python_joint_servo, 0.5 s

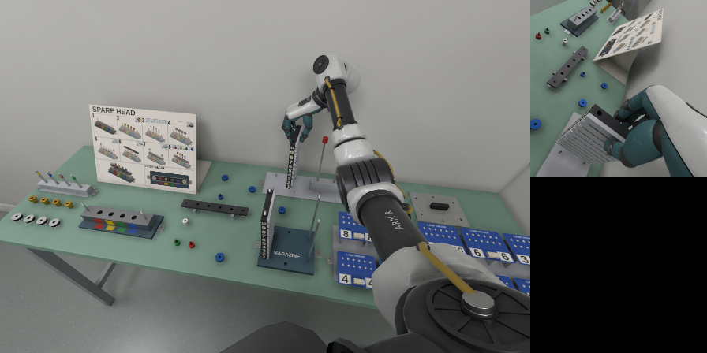R joints 55 33 59 55 -99 -57, 578 -431 247, 0 0 -100, 64 76 0, 17, tips 16 29 125, 21 61 126, 4 60 125, -13 59 122, -28 58 109. Torso joints 413. Base. Head -28 45. Camera 67 -47 713, 62 -33 -72, -47 -88 0
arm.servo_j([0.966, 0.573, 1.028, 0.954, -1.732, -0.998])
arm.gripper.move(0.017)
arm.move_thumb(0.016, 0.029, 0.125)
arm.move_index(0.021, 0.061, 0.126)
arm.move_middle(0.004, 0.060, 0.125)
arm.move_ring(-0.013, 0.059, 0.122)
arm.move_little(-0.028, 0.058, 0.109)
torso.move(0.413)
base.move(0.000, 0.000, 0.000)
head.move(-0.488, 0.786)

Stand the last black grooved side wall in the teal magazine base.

arm.servo_j([0.972, 0.573, 1.019, 0.953, -1.732, -1.003])
arm.gripper.move(0.002)
arm.move_thumb(0.015, 0.049, 0.119)
arm.move_index(0.021, 0.049, 0.122)
arm.move_middle(0.004, 0.056, 0.124)
arm.move_ring(-0.013, 0.055, 0.120)
base.move(0.042, 0.109, -0.104)
